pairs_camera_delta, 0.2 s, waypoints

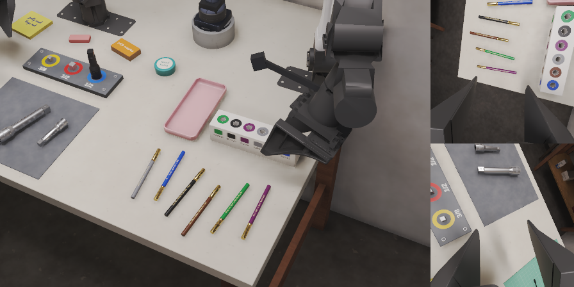R -471 -234 1248, 11 98 16, -63 20 -75, 75. L 101 -8 992, -38 70 61, 46 -43 78, 75. Camera 890, -4 -65 -76

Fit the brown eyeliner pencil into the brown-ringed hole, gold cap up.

L: position x=-9 y=+2 z=+4 rotation rx=-2.1 ry=+6.9 rz=+3.7
